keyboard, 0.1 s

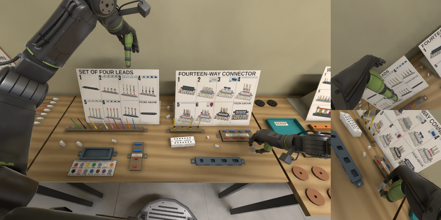R 412 576 274, 0 100 1, -46 -1 89, 11, tips 15 27 124, 15 63 126, 7 45 64, -10 41 57, -22 41 52. L -129 249 495, 0 100 0, -10 0 -99, 96, tips 15 12 123, 21 -106 124, 4 -106 125, -13 -107 122, -28 -104 102. Base. Head 6 49. Camera 1429, 0 75 66, 100 0 0

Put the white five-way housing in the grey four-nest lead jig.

R> a7 r2 s3 q4 x11 middle 0 0 1
